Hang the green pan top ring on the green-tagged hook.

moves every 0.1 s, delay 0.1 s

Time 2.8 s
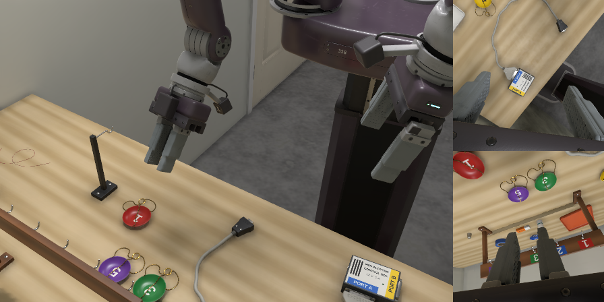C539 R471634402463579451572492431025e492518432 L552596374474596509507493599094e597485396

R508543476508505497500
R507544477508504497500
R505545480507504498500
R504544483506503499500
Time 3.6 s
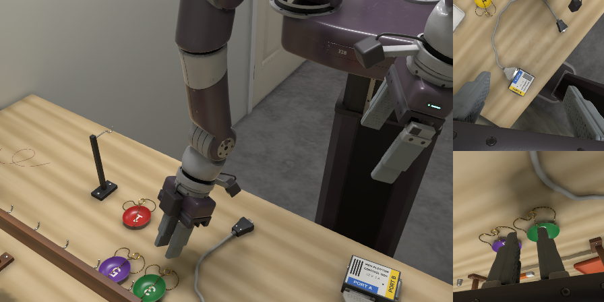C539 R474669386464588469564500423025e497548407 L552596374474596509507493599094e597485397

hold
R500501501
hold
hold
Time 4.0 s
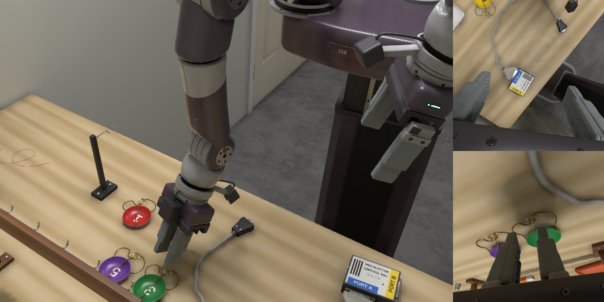C539 R474672386464588469564500424025e497552407 L552596374474596509507492599094e597485397

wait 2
R501498500
R502497500
hold
R501499501
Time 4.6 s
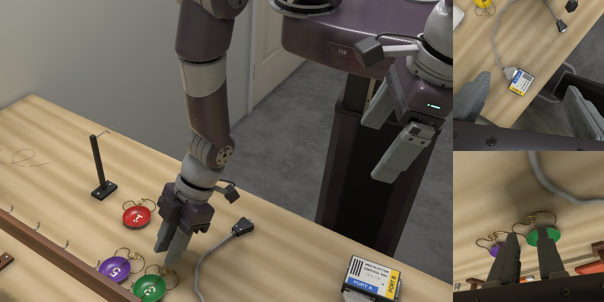C539 R474671386464588469564500424025e497552407 L552596374474596509507492599094e597485396

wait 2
R500502498
R500506495
R499511493
R497513492
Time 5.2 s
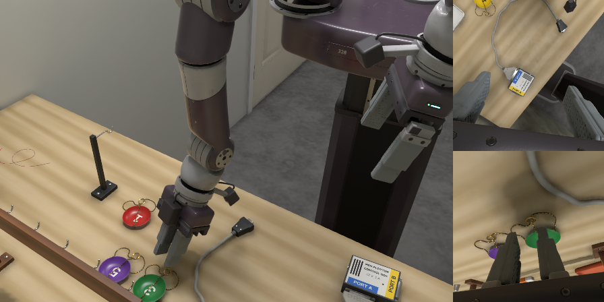C539 R474673385464588469564500424025e497553406 L552596374474596509507492599094e597485396

R498512495
R499509498
R500506500
R501503500
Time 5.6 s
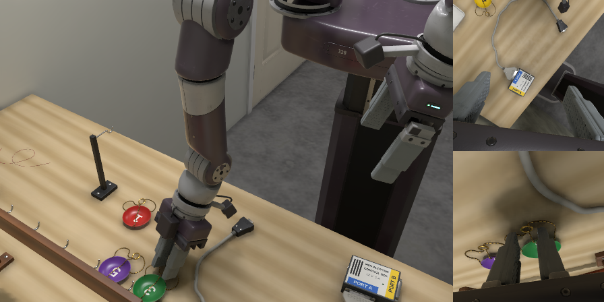C539 R472678382464588469564500424025e497559406 L552596374474596509507492599094e597485397

hold
hold
R501500501
hold
R501500501500500500488
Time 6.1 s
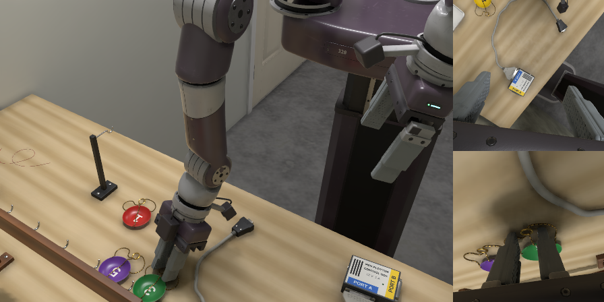C539 R472679382464588469564500424025e497560405 L552596374474596509507492599094e597485396

hold
hold
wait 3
R500499500500500500495
R500497500500500500504
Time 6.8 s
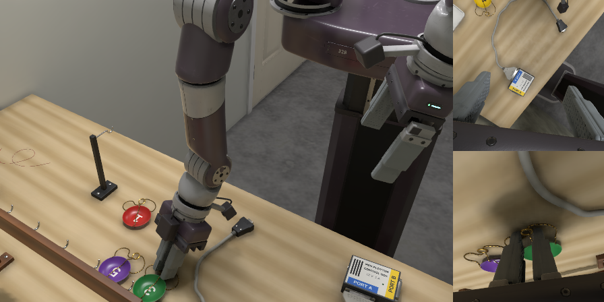C539 R472679382464588469564500424015e497560406 L552596374474596509507492599094e597485396

R500492499500499500500
R500487498500498500500
R497479495500494501500
R495472491499489501500
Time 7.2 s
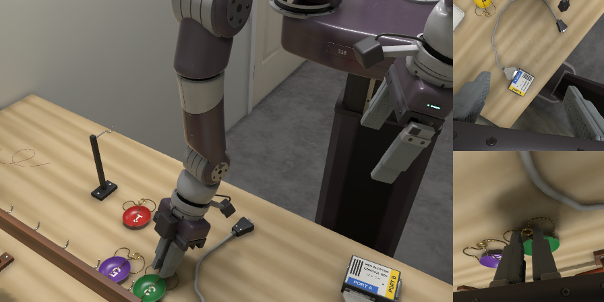C539 R472676382464588468566500425015e497557406 L552596374474596509507492599094e597485396

R492468486499485500500
R490467484499483500500
R491467486499482500500
R493467489499481500500
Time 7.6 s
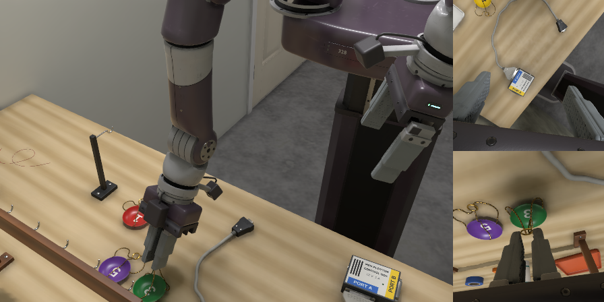C539 R469664376470587461579500439015e494545408 L552596374474596509507492599094e597485396

R495467492499481500500
R495466494499481500500
R491467496499481500500
R485470496499481500500
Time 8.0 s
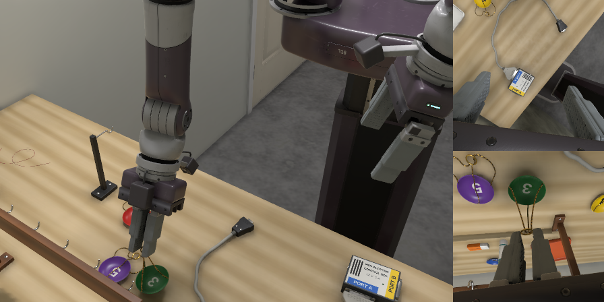C539 R466650373482587453593500463015e490533412 L552596374474596509507492599094e597485396

R478477496499483500500
R473484496499484500500
R473490497499488501500
R477494497499491501500
